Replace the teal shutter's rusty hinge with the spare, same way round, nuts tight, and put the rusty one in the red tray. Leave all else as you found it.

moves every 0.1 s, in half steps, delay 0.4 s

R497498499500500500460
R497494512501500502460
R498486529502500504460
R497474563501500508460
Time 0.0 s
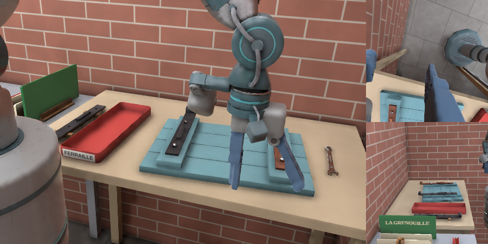C524 R529587379500600500404500527090e459458392

R494462595503498512464
R490452620505498515500
R486448631506498517500
R481448633506498519500
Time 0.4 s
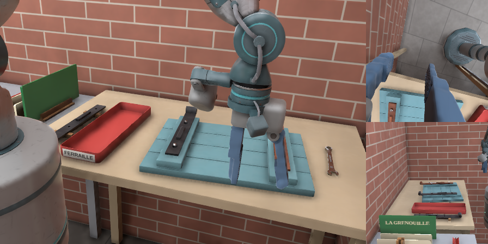C524 R529586383498600500404498527054e459458393

R476448633507498521500
R471446631507498521500
R464446630508498518500
R458446626508498518500
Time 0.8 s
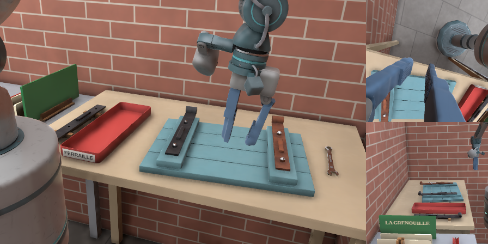C524 R527576409487599502404487526030e458456404

R453446626506500519500
R451450621506500519500
R450454610508498518500
R455460590507498516500
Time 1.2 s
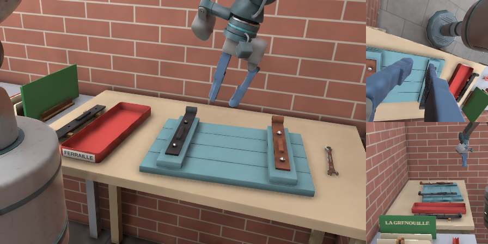C524 R520566436473596505407473523030e456456414

R460466573506500513500
R471476552504500509500
R480484533504500505500
R489490516
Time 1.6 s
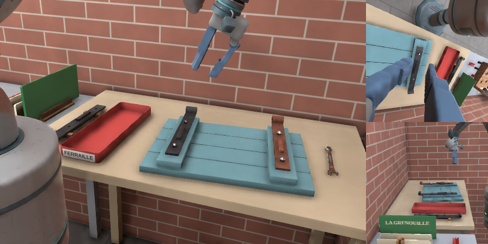C524 R510556461461592508411461521030e454456423

hold
R497496499501500502500
hold
hold
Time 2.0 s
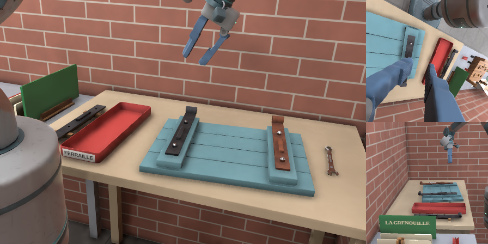C524 R505552471457590510413455520030e453456428

hold
hold
hold
R495496498
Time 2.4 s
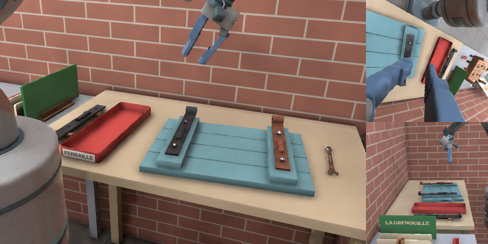C524 R505552471456589510413455520030e453456428

R494494496
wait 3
R497498499
B500494500
B500484500
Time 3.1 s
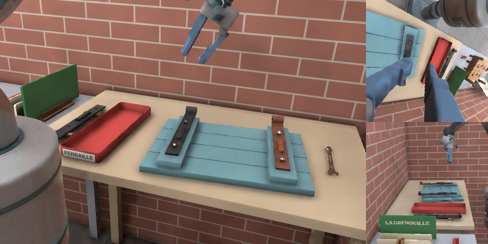C524 R504551471456589510413455520030e453456428

B500472500
B500460500
B500450500
B500442500
B500437500
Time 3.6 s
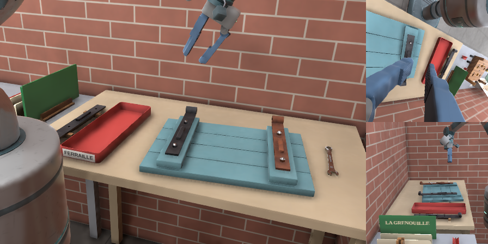C524 R506551470456589510413455520030e456456427

B500434500
B500434499
B500437499
B500442500
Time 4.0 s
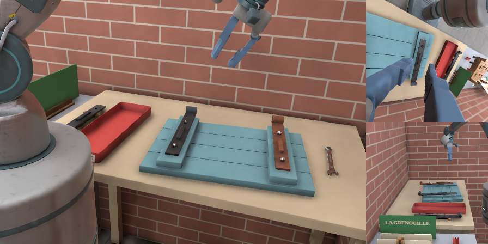C524 R526551465456589510413455520030e475456422

B500449500
B500458500
B500469500
B500482500
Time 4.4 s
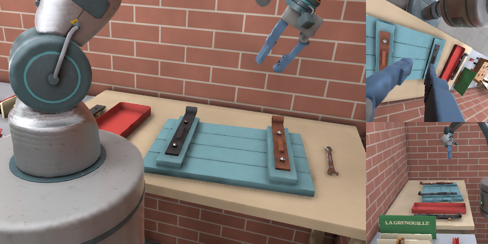C524 R553551457456589510413454520030e501456414

hold
hold
hold
hold
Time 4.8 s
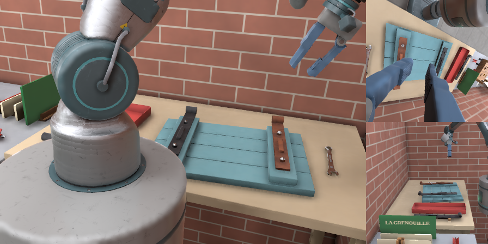C524 R570551452456589510413454520030e518456409

hold
hold
hold
hold
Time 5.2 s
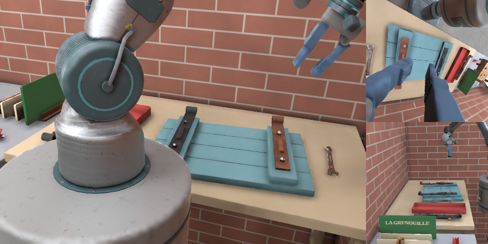C524 R571551452456589510413455520030e520456409

R497502499
R497510499e505516502
R497520499e503528501
R497530497e503540501
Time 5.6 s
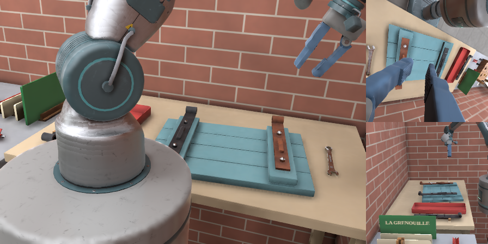C524 R572551452456589510413455520030e520456409

R497538497e503544501
R497548497e505548502
R497554499e508550503
R497548499e506548504
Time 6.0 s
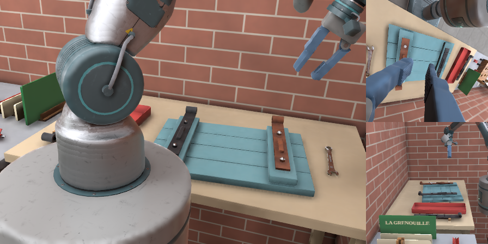C524 R572554452456589510413455520030e520459409

R497540499e503546503
R497538499e503544501
R497540499e503546503
R497538499e503546501
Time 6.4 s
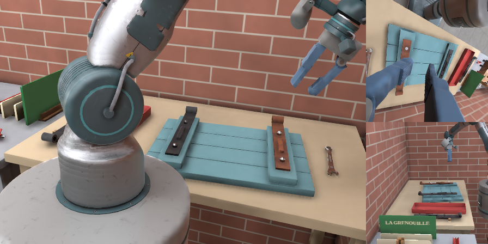C524 R572564452456589510413455520030e521468409

R497538499e503546501
R497540499e503546501
R497542499e505546502
R497540499e503544501
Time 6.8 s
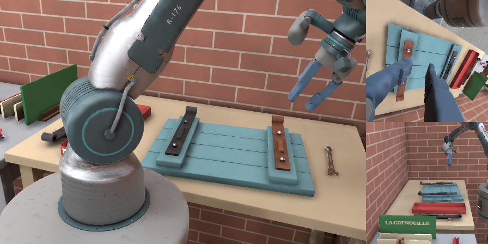C524 R572574452456589510413455520030e521477409

R497538499e503544501
R497538497e503546501
R498542496e503546501
R499540498e503546501
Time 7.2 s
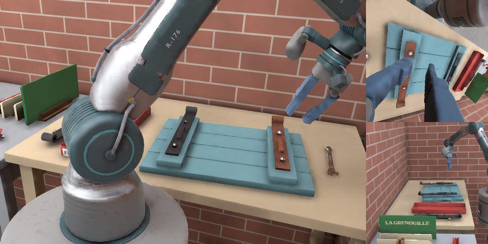C524 R572583452456589510413455520030e521486409

R497540499e503546503
R497540499e503546501
R497540499e503546501
R497536499e503546501
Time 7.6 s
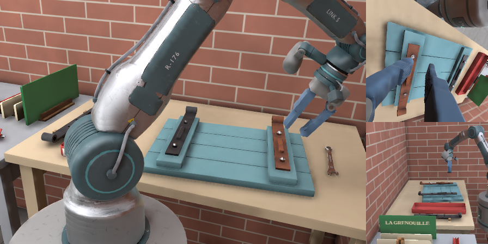C524 R572592452456589510413455520030e521495409

R497528499e500544500
R497518499e500532500
R497508499
hold
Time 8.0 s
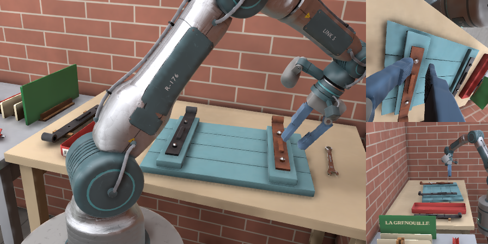C524 R572601452456589510413455520030e521505409

hold
hold
hold
R496508502500500500486
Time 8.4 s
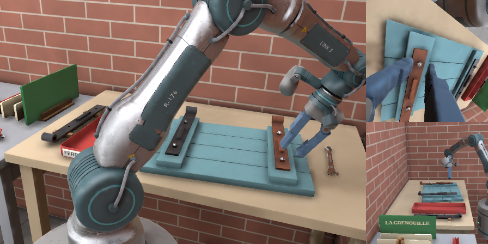C524 R572605452456589510413455520030e520511409

R494518505500502500500
R491530510
R490536513502502499500
R494534507
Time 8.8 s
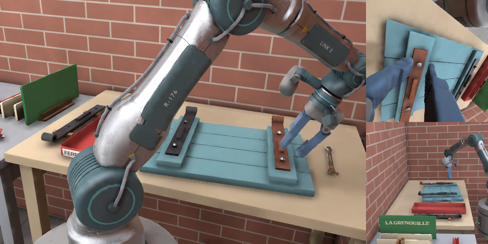C524 R572606452456589510413455520030e520511409

R498526501
R499516498
R497512499499502498494
R496512500
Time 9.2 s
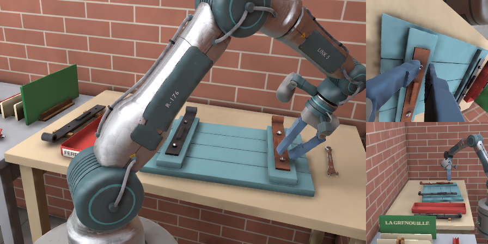C524 R571612454456589511414454521016e521512410

R494518501500500500500
hold
hold
hold
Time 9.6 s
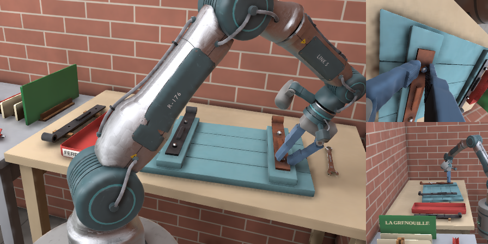C524 R571616454456589511413455522015e523513411

hold
R497512497500486500500
R496510495500474500500
R496510495500468500500
R496510495500470500500
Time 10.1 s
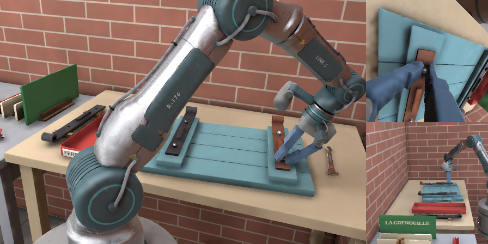C524 R570617454456589511413455522010e523513411

R497510497499468498500
R498510496500464496500
R499508498502462495500
R500506500502462495504
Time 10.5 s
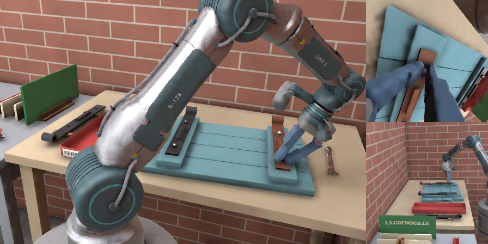C524 R570617454455589504411455509010e524514413

R499502503500474496500
R495498504501488497513
R493486503
R494482501
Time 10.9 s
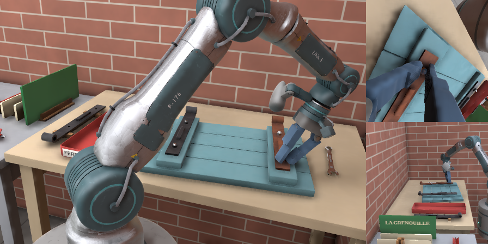C524 R571616453459591495410459489013e523515415

R495486498
hold
R497494497
hold
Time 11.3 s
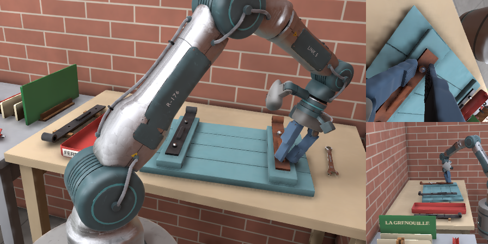C524 R570615453462592491410461479024e521513416

hold
hold
hold
R499498498
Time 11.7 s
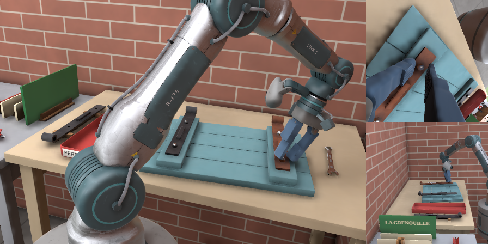C524 R570613453462592491411461478026e520513416

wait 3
R498498501493518494491
R497498503485542485500
R498496505480568476500
R499494507478588470500
R501492506479598468500
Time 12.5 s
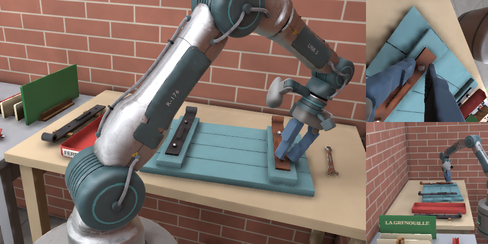C524 R570613453462592491411461478026e520513416

R503492507483600468500
R504496505489600470500
R506498504494600472500
R506500504499600472500
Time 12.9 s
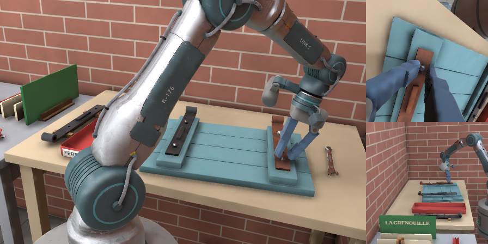C524 R570613454472596493407475525017e515509414

R505498502503600472500
R506496499508600474500
R506494499511598475500
R506496499516594477500
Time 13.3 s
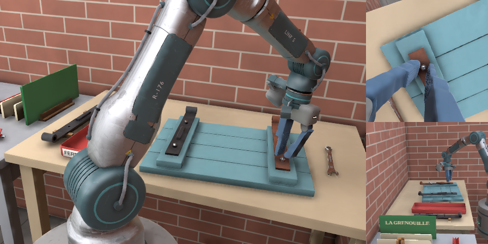C524 R572613455491600498446497584017e507504411

R505498498519592478500
R504500494522590481500
R504504494525586482500
R504504494528582483500
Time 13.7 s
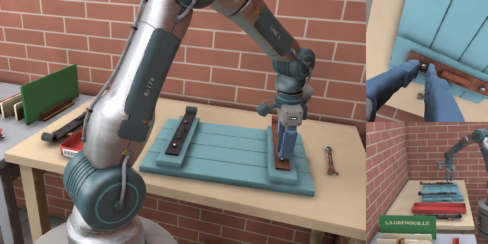C524 R573613456509600502515496599017e499500407

R502502495528576485500
R500500496526560489500
R498502496518542492500
R498504496509522496500
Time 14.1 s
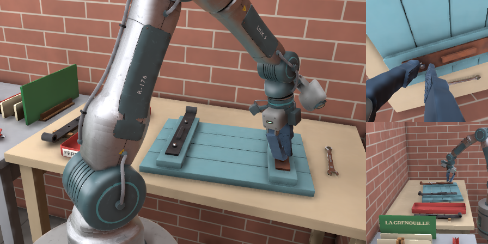C524 R575613455526596507570476567017e494497404

R497508497
R497508499
R497508499499500498494
R497510499
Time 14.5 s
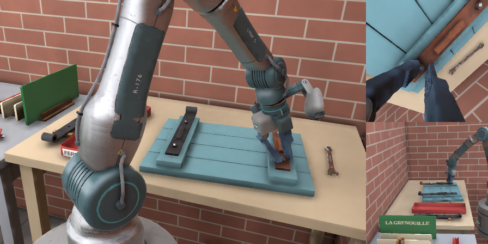C524 R575614455538592510589461525017e491496403

R497512499
R497512499
hold
hold
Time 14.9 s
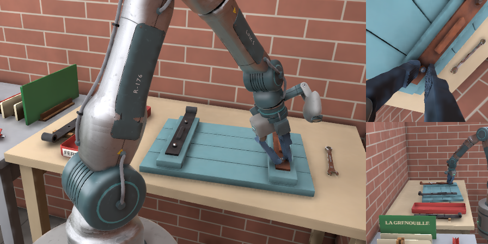C524 R575616454539592509589460522016e491496403

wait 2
R500508500500490500500
R498508501500478500500
R498508501502466499500
R498508501502460499500
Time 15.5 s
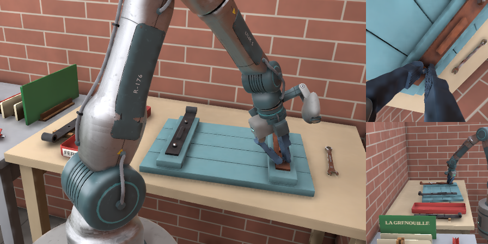C524 R575616454539592509589460522010e491497404

R499508498500458500500
R499508498500458500500
R498508501500456500500
R498508501501454497500
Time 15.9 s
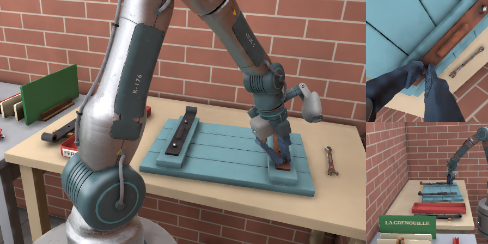C524 R574616455537592515585460534011e491496402

R498508501501452497500
R498508501502448499500
R498508501502438499500
R498508501502430499500
